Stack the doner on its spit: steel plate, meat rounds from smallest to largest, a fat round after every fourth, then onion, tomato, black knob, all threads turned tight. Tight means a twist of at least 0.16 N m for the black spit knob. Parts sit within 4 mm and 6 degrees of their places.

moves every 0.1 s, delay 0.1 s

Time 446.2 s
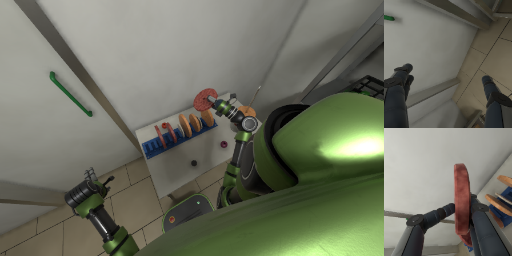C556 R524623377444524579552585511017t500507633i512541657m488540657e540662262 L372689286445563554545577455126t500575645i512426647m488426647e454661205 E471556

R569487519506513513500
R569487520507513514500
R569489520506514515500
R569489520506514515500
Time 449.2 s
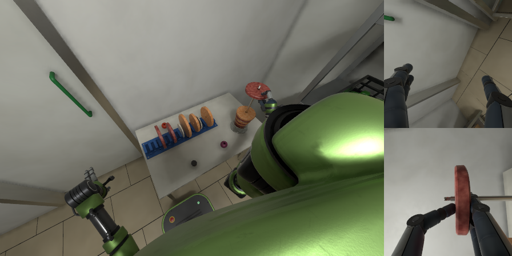C556 R602638399491492599504600509017t500507632i512541657m488541657e552660279 L372689286445563554545577455126t500575645i512426647m488426647e454661205 E471556

R500566499
R499563499
R499559499
R499549498
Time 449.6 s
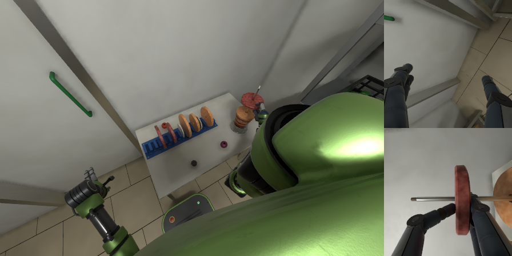C556 R602658399492491599503600509017t500507632i512541657m488541657e553660281 L372689286445563554545577455126t500575645i512426647m488426647e454661205 E471556

R500539498
R500528498
R500522499
R499516499
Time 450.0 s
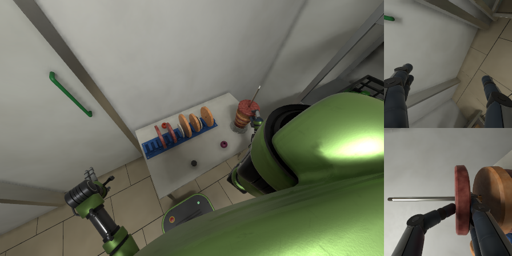C556 R602671399492491599503600509017t500507632i512541657m488541657e556659285 L372689286445563554545577455126t500575645i512426647m488426647e454661205 E471556

hold
hold
hold
hold
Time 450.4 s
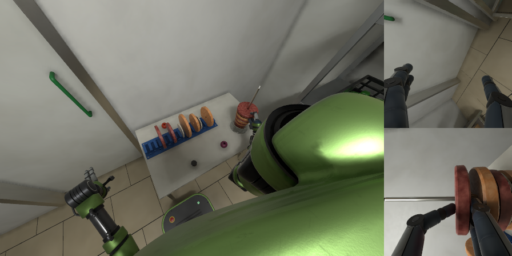C556 R602675399491492599504600509017t500507632i512541657m488541657e557659286 L372689286445563554545577455126t500575645i512426647m488426647e454661205 E471556

hold
hold
R499498498
hold
hold
R499498498
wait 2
Rt500484510i500499500m500499500
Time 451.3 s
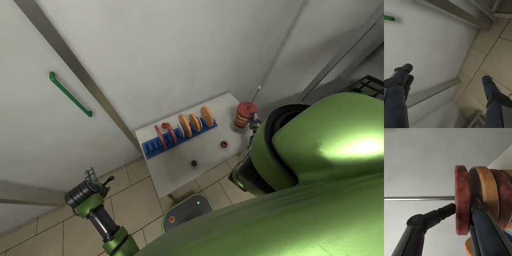C556 R601675399491492599504600509017t500507632i512541657m488541657e557659286 L372689286445563554545577455126t500575645i512426647m488426647e454661205 E471556

Rt500475512i500499500m500499500
Rt500475512i500499500
Rt500473509i500499500m500499500
Rt500484505i500499500
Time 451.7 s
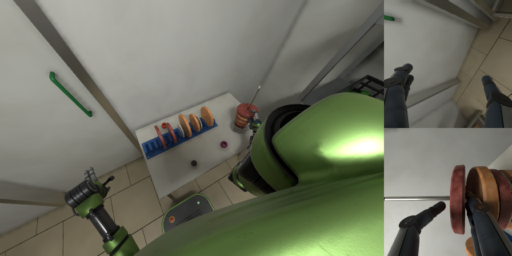C556 R602675399491492599504600509044t500481645i512542657m488542657e557659286 L372689286445563554545577455126t500575645i512426647m488426647e454661205 E471556

Rt500494502
Rt500502500
hold
hold
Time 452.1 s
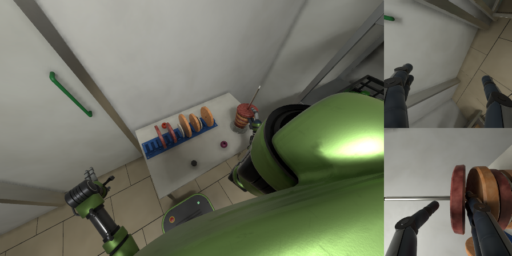C556 R602674399491492599504600509050t500476648i512542657m488542657e557659286 L372689286445563554545577455126t500575645i512426647m488426647e454661205 E471556

R500500488
R501501476
R502502465
R502503460
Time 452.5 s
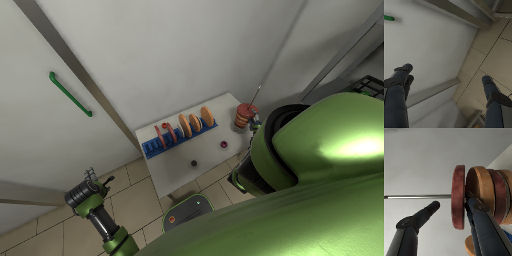C556 R602675393491491599504600509048t500476648i512541657m488541657e555660282 L372689286445563554545577455126t500575645i512426647m488426647e454661205 E471556

R502504461
R502504467500500500500t500501500
R502502478
hold
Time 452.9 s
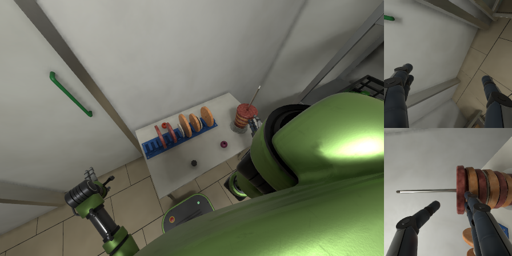C556 R603676382492492599504600509047t500477648i512541657m488541657e551661276 L372689286445563554545577455126t500575645i512426647m488426647e454661205 E471556

Rt500507499
Rt500511498
Rt500512498
Rt500509498
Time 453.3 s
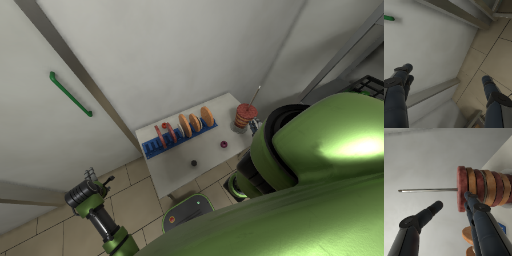C556 R603676382492492599504600509038t500486646i512541657m488541657e551661276 L372689286445563554545577455126t500575645i512426647m488426647e454661205 E471556

Rt500510499i500491501m500490500
Rt500527497i500472499m500470498
Rt500543489
Rt500544484
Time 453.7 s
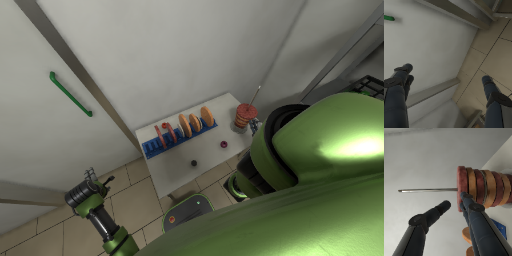C556 R603676382492492599504600509000t500516644i512520657m488519657e551661276 L372689286445563554545577455126t500575645i512426647m488426647e454661205 E471556

Ri500489499m500490499
Rt500520487
Rt500515490i500487498
Rt500513490i500489499m500486499
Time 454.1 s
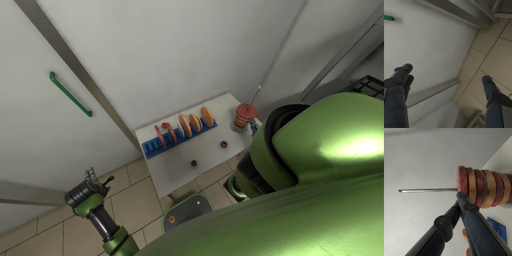C556 R603676382492492599504600509000t500522643i512525658m488524658e551661276 L372689286445563554545577455126t500575645i512426647m488426647e454661205 E471556

Ri500491499m500488499
Rt500508494i500490499
Rt500484506
Rt500488505i500489499
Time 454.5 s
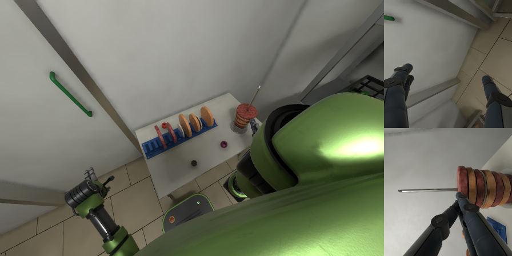C556 R603676382492492599504600509000t500515646i512520658m488520658e551661276 L372689286445563554545577455126t500575645i512426647m488426647e454661205 E471556

Rt500491502
Rt500491502
Rt500491501m500495499
Rt500491501
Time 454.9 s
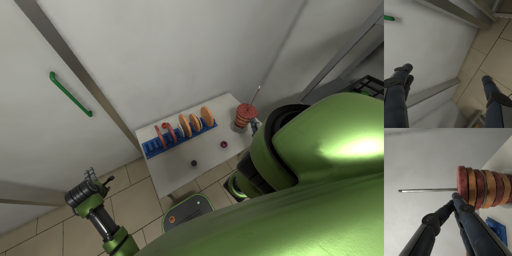C556 R603676382492492599504600509000t500507647i512515657m488514657e551661276 L372689286445563554545577455126t500575645i512426647m488426647e454661205 E471556

Rt500491500
Rt500491500
Rt500491499
Rt500491499
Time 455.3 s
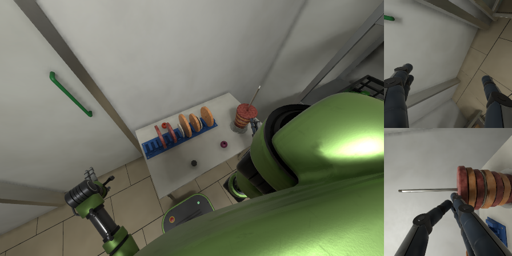C556 R603676382492492599504600509000t500497647i512514657m488511656e551661276 L372689286445563554545577455126t500575645i512426647m488426647e454661205 E471556

Rt500491498
Rt500491498
Rt500488499
Rt500485500
